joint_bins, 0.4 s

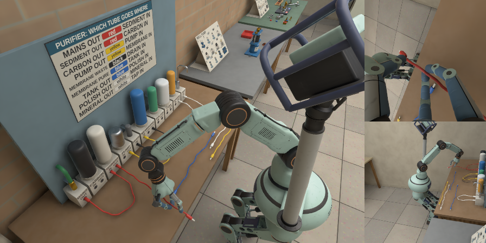R joints -41 37 83 12 68 43, 314 388 871, -40 5 -92, 91 -12 -40, 30, tips 0 -52 147, 7 4 146, -7 4 146. Torso joints 204. Base. Camera 48 754 1766, 37 -63 -68, -86 -51 0

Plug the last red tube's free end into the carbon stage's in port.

142 170 94 180 198 105 49 128 128 128 128 128 128 128 128 128 128 128 128 128
